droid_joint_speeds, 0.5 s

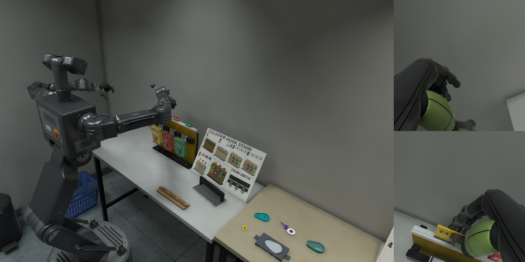R joints 95 27 -93 78 70 -52 69, 651 -46 1083, 6 38 -92, 100 -4 5, 0, tips 15 39 124, 24 52 125, 6 51 125, -10 43 56, -22 42 51. L joints 38 81 -32 137 30 -67 68, 474 328 1123, 50 7 -86, -86 -12 -50, 38, tips 15 -10 124, 15 -83 126, 6 -44 74, -10 -41 66, -21 -39 59. Torso joints 469. Base. Camera -525 -1249 1829, 69 55 -47, 64 -77 5

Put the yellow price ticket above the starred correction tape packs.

[-0.03, 0.01, -0.02, 0.04, -0.11, 0.05, 0.06, 1.00, 0.000, 0.000, 0.000, 0.000, 0.000, 0.000, 0.000, 0.000, 0.000, 0.000, 0.000, 0.000, 0.000, 0.000, 0.000, 0.00, 0.00, 0.00, 0.00, 0.00, 0.00, 0.00, 0.60, 0.000, 0.000, 0.000, 0.000, 0.000, 0.000, 0.000, 0.000, 0.000, 0.000, 0.000, 0.000, 0.000, 0.000, 0.000, 0.000, 0.000, 0.000, 0.000]
